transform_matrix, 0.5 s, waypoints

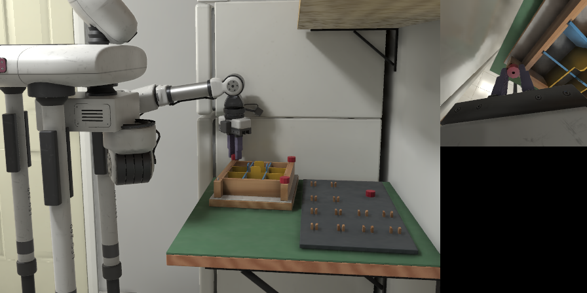R 468 368 969, 1 5 -100, 69 -72 -3, 24. Base. Camera 654 -1289 1303, -14 97 -18, 99 14 -1
matrix: 0.719 0.695 0.010 0.468 0.693 -0.719 0.050 0.368 0.042 -0.029 -0.999 0.969; gripper: 0.024
base: 0.000 0.000 0.000

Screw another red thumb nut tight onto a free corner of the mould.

matrix: 0.938 -0.346 -0.003 0.468 -0.346 -0.937 0.052 0.367 -0.020 -0.047 -0.999 0.970; gripper: 0.018
